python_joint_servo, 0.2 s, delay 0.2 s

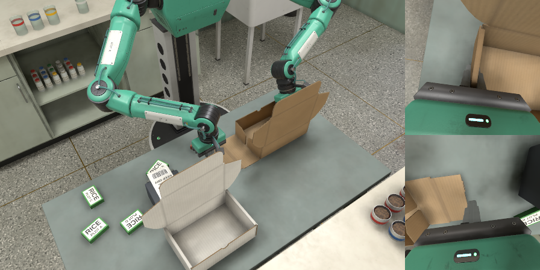R joints 57 43 -65 88 67 -90 39, 631 -290 50, 0 1 -100, 1 -100 -1, 0. L joints 71 33 -98 100 42 -68 81, 634 114 22, 48 -1 -88, 0 -100 1, 9. Torso joints 677. Base. Camera 1300 -702 1048, -58 34 -74, 54 84 -5
right.servo_j([1.003, 0.759, -1.126, 1.544, 1.174, -1.576, 0.679])
right.gripper.move(0.000)
left.servo_j([1.247, 0.568, -1.709, 1.750, 0.726, -1.189, 1.407])
left.gripper.move(0.009)
torso.move(0.677)
base.move(0.000, 0.000, 0.000)

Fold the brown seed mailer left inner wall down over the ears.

right.servo_j([0.997, 0.760, -1.125, 1.537, 1.173, -1.566, 0.675])
left.servo_j([1.233, 0.568, -1.717, 1.746, 0.682, -1.175, 1.427])
left.gripper.move(0.000)
